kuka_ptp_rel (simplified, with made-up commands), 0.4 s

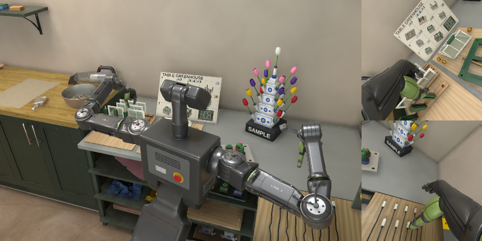R joints 91 105 -63 127 -88 79 -156, 331 -418 255, 0 0 -100, 100 0 0, 96, tips 15 -12 123, 21 106 124, 4 106 125, -13 107 122, -28 104 102. L joints 109 101 -92 90 96 -70 -15, 380 590 199, 2 0 -100, -100 6 -2, 19, tips 15 -23 125, 15 -71 125, 6 -44 74, -10 -40 66, -21 -39 59. Torso joints 367. Base. Camera -782 -531 1065, 71 47 -53, 54 -84 -1

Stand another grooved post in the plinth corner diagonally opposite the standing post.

L: PTP_REL {A1 -1.81, A2 -1.99, A3 2.19, A4 -18.05, A5 0.91, A6 -0.37, A7 -8.24}
L: GRIP(19.1)
